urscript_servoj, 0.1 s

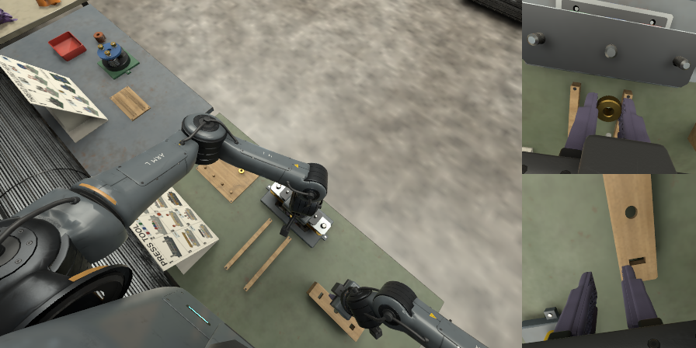R joints 68 52 -123 120 -49 -35 69, 250 -250 132, 0 0 -100, -99 17 0, 29. L joints 63 11 -96 86 -76 -25 152, 389 8 163, 0 0 -100, -19 -98 0, 26. Torso joints 612. Base. Camera 206 31 939, 30 20 -93, 56 -83 0
servoj([1.1878, 0.9090, -2.1425, 2.0958, -0.8627, -0.6166, 1.1987]) # right
rq_move(175) # right
servoj([1.1003, 0.1957, -1.6827, 1.4935, -1.3183, -0.4440, 2.6445]) # left
rq_move(185) # left
set_torso([0.612])
set_base([0.000, 0.000, 0.0000])

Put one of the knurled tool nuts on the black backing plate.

servoj([1.1864, 0.9087, -2.1430, 2.0942, -0.8602, -0.6167, 1.1967]) # right
servoj([1.1636, 0.0589, -1.7056, 1.3421, -1.3152, -0.3609, 2.6605]) # left
rq_move(255) # left
set_base([0.000, 0.000, -0.0004])
